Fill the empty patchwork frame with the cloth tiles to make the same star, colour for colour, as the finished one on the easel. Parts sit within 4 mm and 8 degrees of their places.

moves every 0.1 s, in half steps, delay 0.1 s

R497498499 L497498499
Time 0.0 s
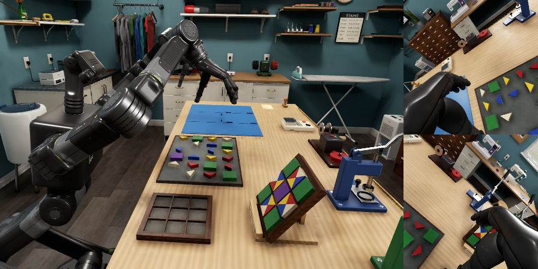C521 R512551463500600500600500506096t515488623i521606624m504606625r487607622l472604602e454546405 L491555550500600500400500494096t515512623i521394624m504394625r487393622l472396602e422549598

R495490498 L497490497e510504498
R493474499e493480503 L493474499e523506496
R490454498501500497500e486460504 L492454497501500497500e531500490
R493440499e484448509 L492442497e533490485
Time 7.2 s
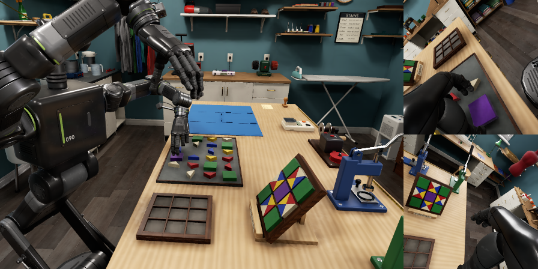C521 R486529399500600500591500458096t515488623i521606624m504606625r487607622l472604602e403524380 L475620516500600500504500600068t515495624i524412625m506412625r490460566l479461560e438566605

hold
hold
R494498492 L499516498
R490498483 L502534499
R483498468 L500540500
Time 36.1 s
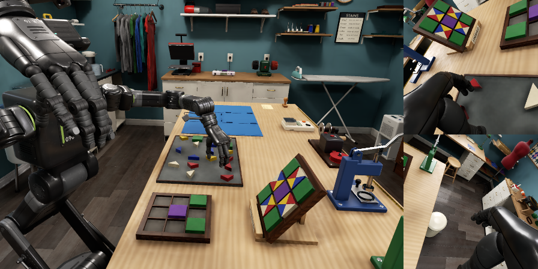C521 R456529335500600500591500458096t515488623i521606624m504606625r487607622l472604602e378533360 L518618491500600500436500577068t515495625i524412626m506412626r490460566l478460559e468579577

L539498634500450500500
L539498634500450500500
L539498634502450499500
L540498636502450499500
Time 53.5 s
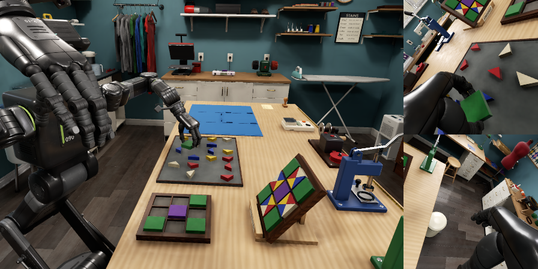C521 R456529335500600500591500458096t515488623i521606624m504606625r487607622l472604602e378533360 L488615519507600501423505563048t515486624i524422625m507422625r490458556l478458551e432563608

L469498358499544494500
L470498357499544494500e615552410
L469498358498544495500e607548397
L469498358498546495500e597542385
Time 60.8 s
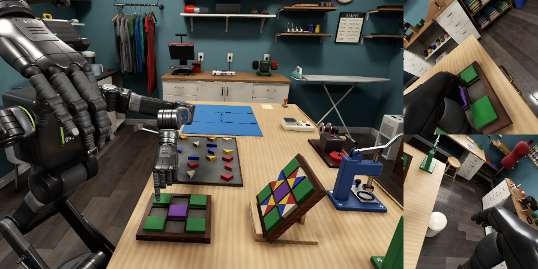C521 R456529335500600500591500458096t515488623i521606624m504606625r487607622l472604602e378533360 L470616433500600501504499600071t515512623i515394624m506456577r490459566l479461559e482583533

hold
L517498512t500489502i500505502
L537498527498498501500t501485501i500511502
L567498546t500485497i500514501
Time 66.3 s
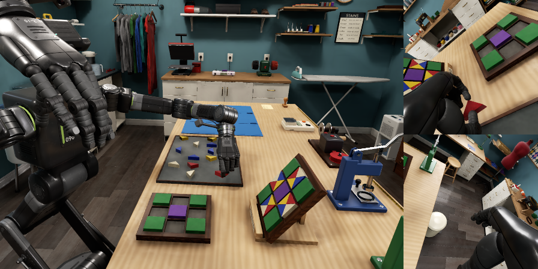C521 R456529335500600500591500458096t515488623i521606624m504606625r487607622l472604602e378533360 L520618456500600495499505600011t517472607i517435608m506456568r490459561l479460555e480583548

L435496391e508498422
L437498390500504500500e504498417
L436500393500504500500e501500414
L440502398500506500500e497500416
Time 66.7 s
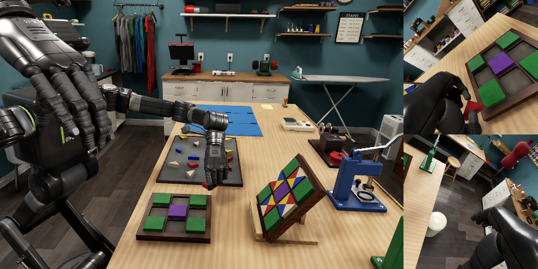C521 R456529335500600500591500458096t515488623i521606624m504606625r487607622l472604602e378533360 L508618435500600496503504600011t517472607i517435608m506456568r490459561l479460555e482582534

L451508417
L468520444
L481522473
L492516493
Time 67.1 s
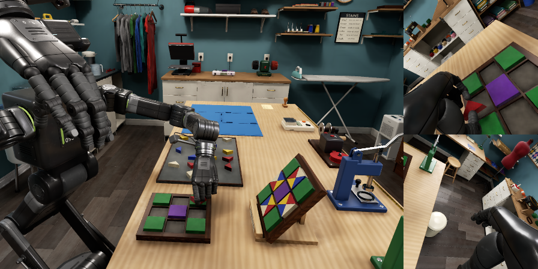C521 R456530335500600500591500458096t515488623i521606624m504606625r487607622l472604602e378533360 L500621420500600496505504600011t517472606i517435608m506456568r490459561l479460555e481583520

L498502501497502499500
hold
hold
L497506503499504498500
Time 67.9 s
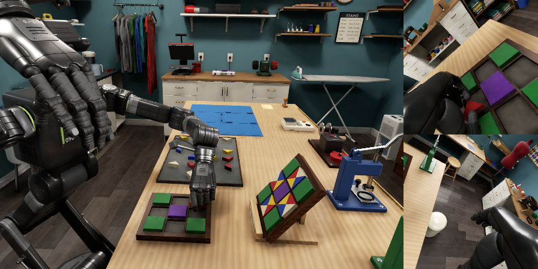C521 R456529335500600500591500458096t515488623i521606624m504606625r487607622l472604602e378533360 L499625419501600495510505599011t517472607i517435608m506456568r490459561l479460555e480586519

L499508503
L499502507
L500500509t499499499i500503499
L500498509t500499500i500501500
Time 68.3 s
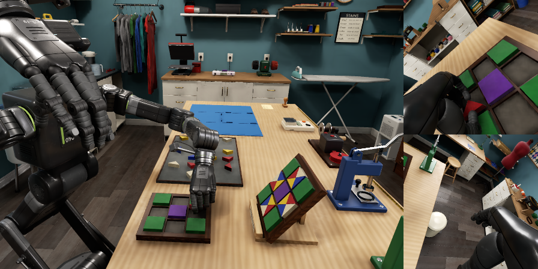C521 R456529335500600500591500458096t515488623i521606624m504606625r487607622l472604602e378533360 L499627420501600495510505599011t517472606i517435608m506456568r490459561l479460555e480587519

Lt500501500i500499500
Lt500502500
Lt500503500i500498500
Lt500501500i500497500m500500502r500500501l500500501
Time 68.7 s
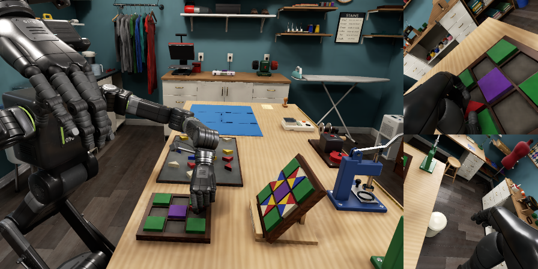C521 R456529335500600500591500458096t515488623i521606624m504606625r487607622l472604602e378533360 L499627420501600495510505599013t517473606i517435608m506456568r490459561l479460555e480587520

Lm500500503r500500502l500500502
Lm500500504l500501503
Lm500500503r500500502
Lm500500502r500500502
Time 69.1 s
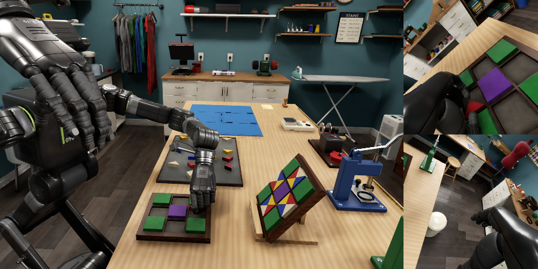C521 R456529335500600500591500458096t515488623i521606624m504606625r487607622l472604602e378533360 L499627420501600495510505599015t517474606i517432608m506456572r490459563l478461558e480587520

Lm500500502r500500502l501500501
Li500501499m500500501
Lr500501501
Lr500501501
L498498505
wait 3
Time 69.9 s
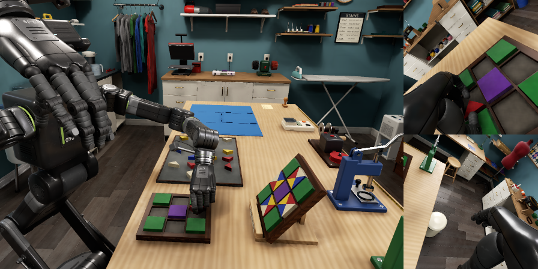C521 R456529335500600500591500458096t515488623i521606624m504606625r487607622l472604602e378533360 L499627421501600495510505599014t517474606i517433607m506456574r490460566l479461559e480587520

L499484512t499503500i499497500
L499470527t499506500i499493500
L498470564i499494500
L495482601e505494594
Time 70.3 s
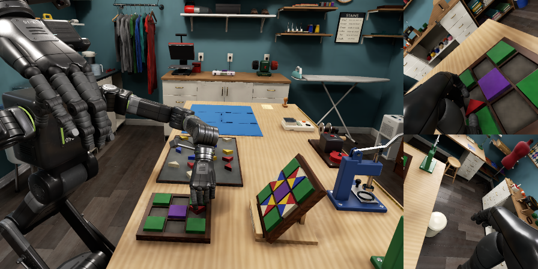C521 R456530335500600500591500458096t515488623i521606624m504606625r487607622l472604602e378533360 L499624423501600495510505599021t516478606i517428607m506456574r490460566l479461559e481586522

L495494630500502500500e498498622
L493496639
L492500642501502502500
L493498639
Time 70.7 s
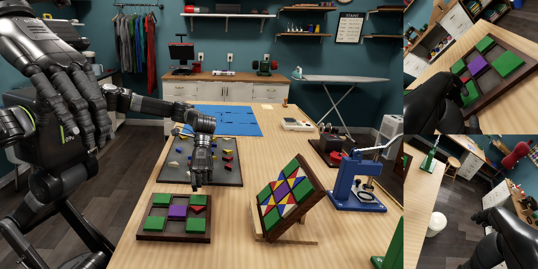C521 R456529335500600500591500458096t515488623i521606624m504606625r487607622l472604602e378533360 L498623447501600495511505599023t516480606i516426607m506456574r490460566l479461559e480586543

L494500641
L493498639
L494498641
L493498639e439472611
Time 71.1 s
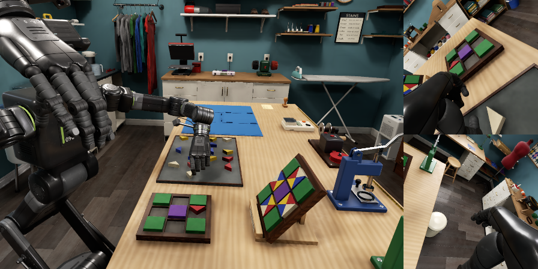C521 R456529335500600500591500458096t515488623i521606624m504606625r487607622l472604602e378533360 L497623473501600495511505599023t516480606i516426607m506456574r490460566l479461559e473585567

L494500641
L494498637501502502500
L493498635
L493500624
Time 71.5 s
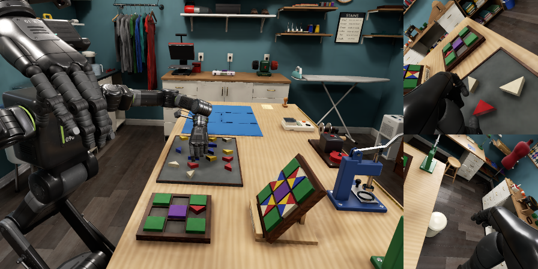C521 R456529335500600500591500458096t515488623i521606624m504606625r487607622l472604602e378533360 L495623499501600495511505599023t516480606i516426607m506456574r490460566l479461559e460580587

L496508596501500502500
L496514563
L498512529
hold
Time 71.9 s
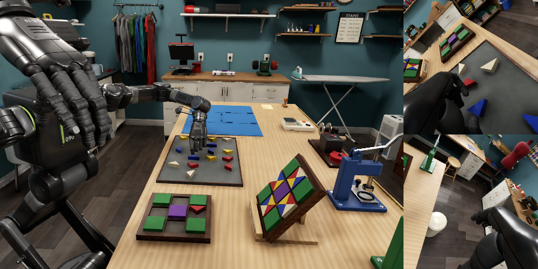C521 R456529336500600500591500458096t515488623i521606624m504606625r487607622l472604602e378533360 L495625516500600495512505599023t516480606i516426607m506456574r490460566l479461559e449574598

L500500500
hold
hold
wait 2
L497498499
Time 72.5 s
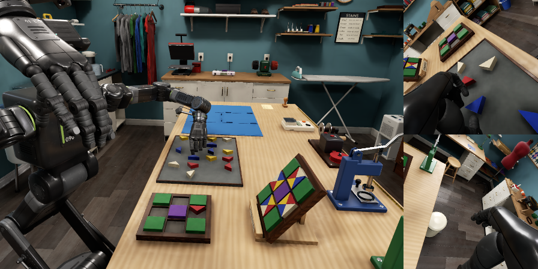C521 R456529335500600500591500458096t515488623i521606624m504606625r487607622l472604602e378533360 L495625517500600496512504599023t516480606i516426607m506456574r490460566l479461559e448574598

L497498497
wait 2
L500498500
hold
L500504500
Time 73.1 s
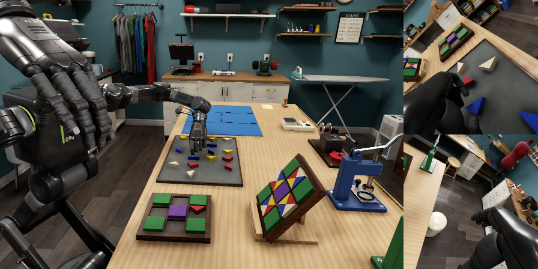C521 R456529335500600500591500458096t515488623i521606624m504606625r487607622l472604602e378533360 L495625516500600496512504599023t516480606i516426607m506456574r490460566l479461559e449574598

L499510498
L499518498
L499520498
L497518499t500498500i500501500
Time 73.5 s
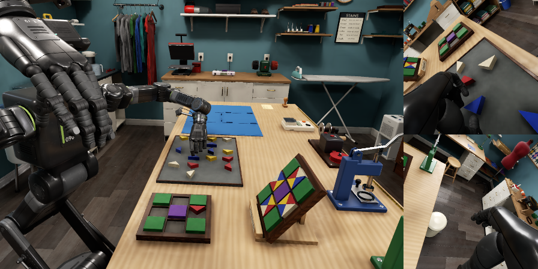C521 R456529335500600500591500458096t515488623i521606624m504606625r487607622l472604602e378533360 L495627516500600496512504599023t516480606i516426607m506456574r490460566l479461559e449574598

L497512499t500497499i500502499m500500498r500500498l500500499
Lt501495500i501505500m500500501r499500500l500500501
Lm500500501r500500501l500500501
Li500504501r500500501
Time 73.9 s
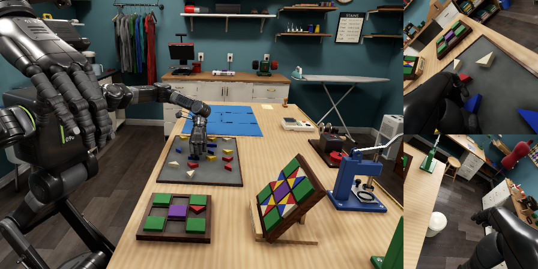C521 R456529335500600500591500458096t515488623i521606624m504606625r487607622l472604602e378533360 L495630516499600496512504599019t517477606i517428607m506456573r490460565l479461559e449575598

Lt500498500i500505500
Li500505500
Lt500498500i500505500
Lt501497500i501505500
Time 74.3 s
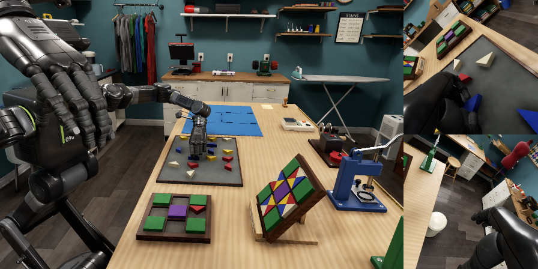C521 R456529335500600500591500458096t515488623i521606624m504606625r487607622l472604602e378533360 L495630516500600496512504599013t517474606i517434608m506456574r490460566l479461560e449575598

Lt501497500i501505500
Lt500499499i500502499m500500499r500500499l500500499
L498500501i500502498m500500497r500500497l500500498
Ll500500497
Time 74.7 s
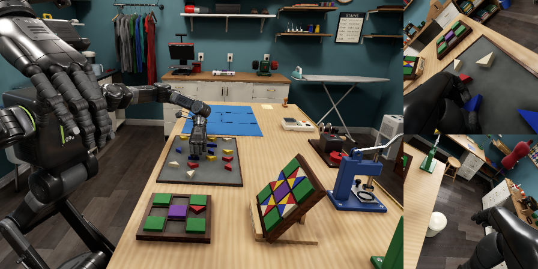C521 R456529335500600500591500458096t515488623i521606624m504606625r487607622l472604602e378533360 L495630516500600496512504599011t518473607i518437609m506456574r490460566l479461560e449575598

L500496500m500500497r500500497
L499482498m500500497r500499498l501499498
L498464496
L499450474
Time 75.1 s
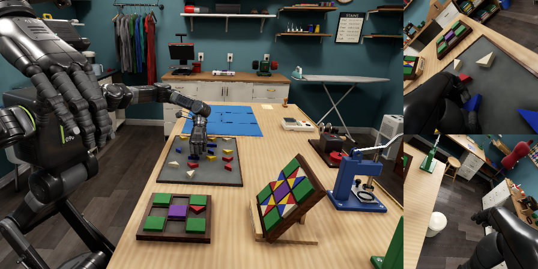C521 R456529335500600500591500458096t515488623i521606624m504606625r487607622l472604602e378533360 L495629516499600496512504599011t518473606i518436608m506456570r490460562l479460556e449575598

L501444438500498500500
L502452403m500500499r500499499l500500499e561518446
L504468378500498500500e572526430
L504484369
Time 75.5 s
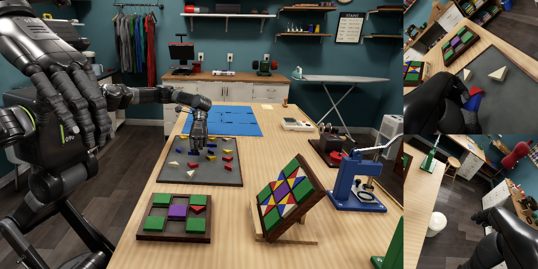C521 R456529336500600500591500458096t515488623i521606624m504606625r487607622l472604602e378533360 L495620506499600496511505599011t518473606i518436608m506456569r490459562l479460556e455577593

L503494362499498498500
L503498362499496498500
L502498365
L502498365e554512387
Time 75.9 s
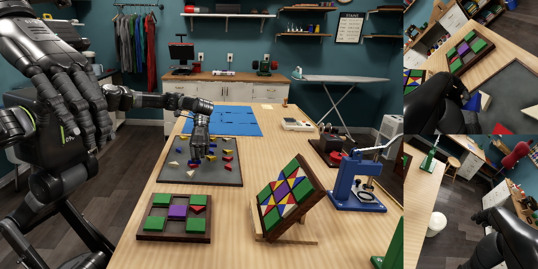C521 R456529335500600500591500458096t515488623i521606624m504606625r487607622l472604602e378533360 L496618480500600496510504599011t517473606i518437607m506456568r490458561l479460555e469582575

L503496367499498498500t500498500i500502500e547504382
L502498365i500502500e539502379
L502498365i500501501m500500506r500501505l500501505e531502374
L503498367498496501500t500495500i500504501e522500374
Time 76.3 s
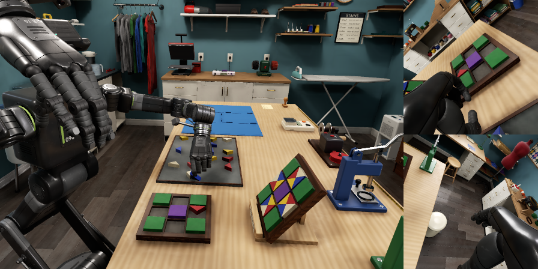C521 R456529335500600500591500458096t515488623i521606624m504606625r487607622l472604602e378533360 L497618454500600496508504600008t517471606i518439607m506456568r490458561l479460555e479584553

L505498366e511494370
L503500380t500496500i501505500
L503498424t500497500i501505500
Lt500497500i501505499
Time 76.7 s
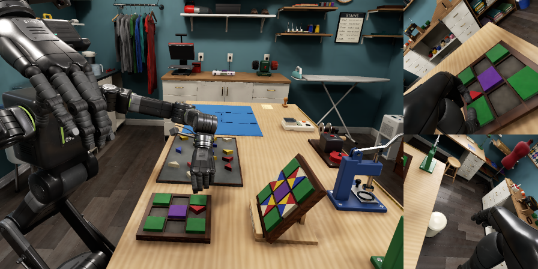C521 R456529335500600500591500458096t515488623i521606624m504606625r487607622l472604602e378533360 L498618429499600496507504600001t517466606i518443608m506457574r490459566l479461560e482583528

L502498504t500497500i500505499
Lt500497500
L500498504499500498500t500497500
Lt500496500
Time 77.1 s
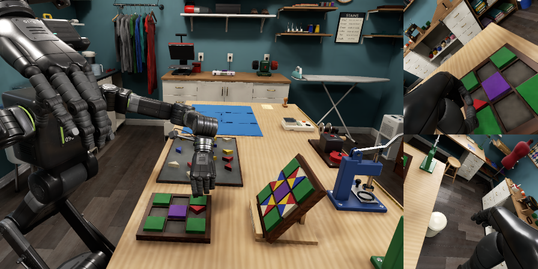C521 R456529335500600500591500458096t515488623i521606624m504606625r487607622l472604602e378533360 L498618425499600495507505600000t517463606i519449608m506457574r490459566l479461560e481583525

Lt500495500
Lt500500499
Lt501498498i501503498m500500499r500500499l500500498
Lm500500498r500500498
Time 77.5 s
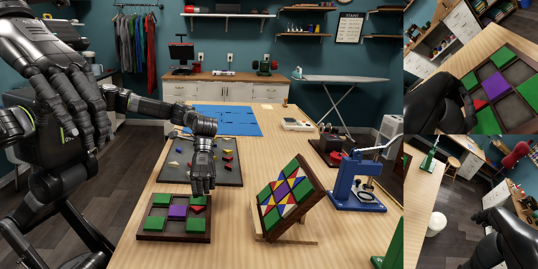C521 R456530335500600500591500458096t515488623i521606624m504606625r487607622l472604602e378533359 L499618425500600496507504600000t517460607i519448608m506456574r490459566l479461560e481583525

L498498521500498500500t500501500i500498500
L499498540500496500500t499509501i498488501m499500500r499500500l501500500
L500498572500492500500t499515501i498481501m500500502r500500502l501500501
L500498597500488500500t500514500i498484500m500500502
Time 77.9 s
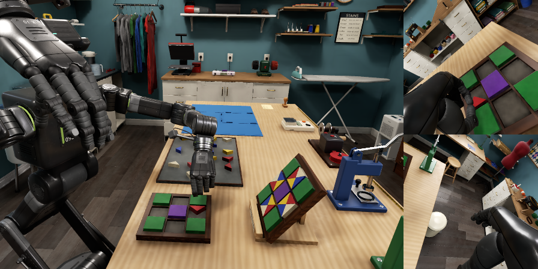C521 R456530335500600500591500458096t515488623i521606624m504606625r487607622l472604602e378533359 L499618428500600496506504600000t517463606i519445608m506456572r490459564l479461558e482583528

L500498616500486500500t500509500l500500501
L498498626500484500500
L500498630501484502500e473494624
L498500631501484502500e464488624
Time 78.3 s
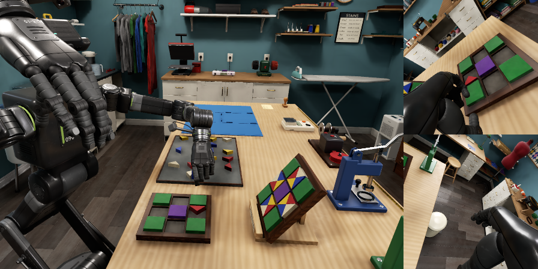C521 R456529335500600500591500458096t515488623i521606624m504606625r487607622l472604602e378533360 L499618448501600495497505600019t517477607i517429608m506456574r490459566l479461559e480584548

L499510623501486502500
L498520613500488500500
L500532581500490500500
L499534547
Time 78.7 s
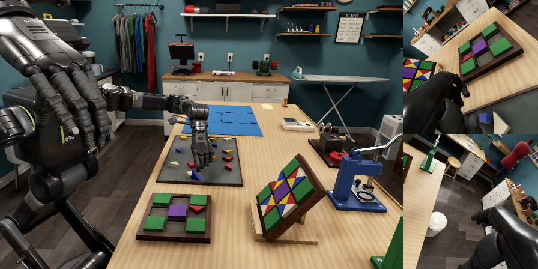C521 R456529335500600500591500458096t515488623i521606624m504606625r487607622l472604602e378533360 L498620471501600495487505599020t517478607i517429608m506456574r490459566l479461559e472583570

L499526518501498502500
L499512507
hold
hold
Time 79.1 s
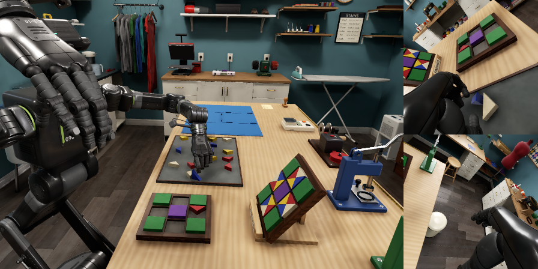C521 R456529335500600500591500458096t515488623i521606624m504606625r487607622l472604602e378533360 L499625477501600495484505599020t517478607i517429608m506456574r490459566l479461559e468584576

hold
L498498495502516499500t500499500
L496498491502532499500
L494496487504544498500
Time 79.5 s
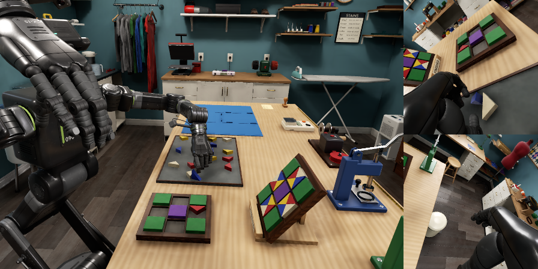C521 R456529335500600500591500458096t515488623i521606624m504606625r487607622l472604602e378533360 L498625477501600496487504599019t517477607i517429608m506456574r490459566l479461559e468584575

L495496489504544498500
L494496487504544498500
L493496490503544501500
L493496490504544500500
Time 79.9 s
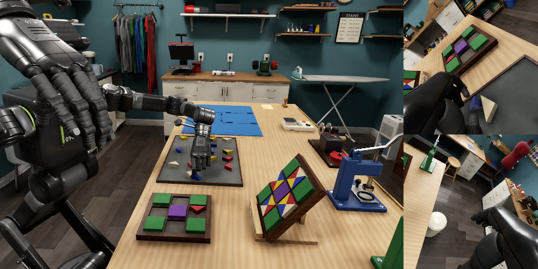C521 R456529335500600500591500458096t515488623i521606624m504606625r487607622l472604602e378533360 L498625475501600498515502599019t517477607i517429608m506456574r490459566l479461559e472585569

L495498489504542498500
L497504493502530499500e513498470
L497512497
L499516503
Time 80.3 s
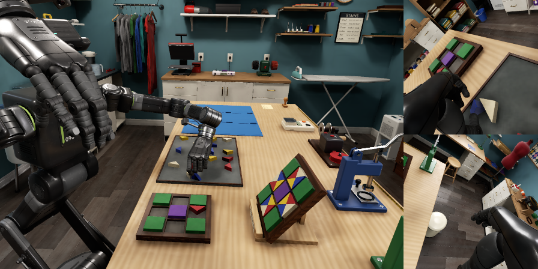C521 R456529335500600500591500458096t515488623i521606624m504606625r487607622l472604602e378533360 L497625473500600500541500591019t517477607i517429608m506456574r490459566l479461559e475586562

L497518503
L499512503
hold
hold
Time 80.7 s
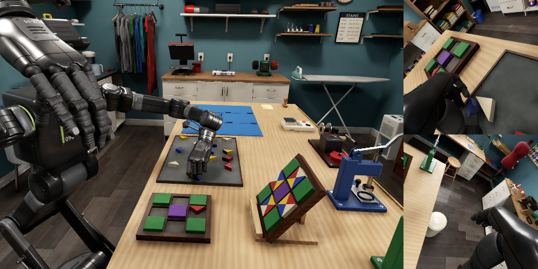C521 R456529335500600500591500458096t515488623i521606624m504606625r487607622l472604602e377533359 L497628473500600500542500591019t517477607i517429608m506456574r490459566l479461559e475587562

Lt500499500i500502500
Lt500498499i500503499m500500499r500500499
Li500502500m499500500r499500500
Lt500496500i500505500m500500501
Lm500500501
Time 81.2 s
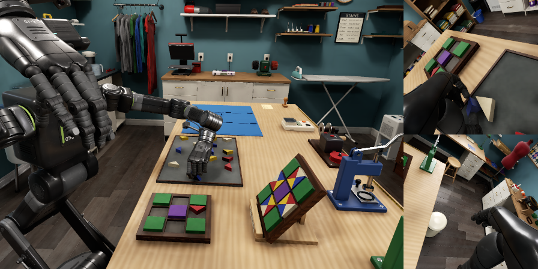C521 R456529335500600500591500458096t515488623i521606624m504606625r487607622l472604602e378533359 L497629473500600500542500591016t517475606i517432607m506457574r490460566l479461559e475587562

Lt500497500i500505500
Lt500497500i500505500
Li500505500
Lt501498500i501505500
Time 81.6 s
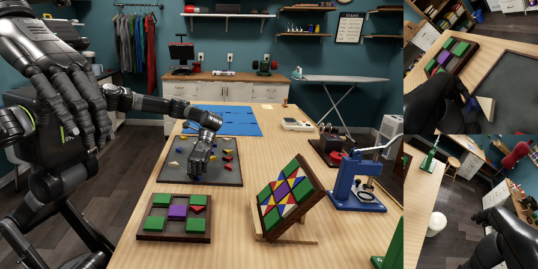C521 R456529335500600500591500458096t515488623i521606624m504606625r487607622l472604602e378533359 L497629473500600500542500591008t517471607i518438608m506457575r490460566l479461560e475587562

Lt501497500i501505500
Lt500497500i501505500
Lt500500499i500501499m500500499
Lt500497498i500503497m500500497r500500497l500500498
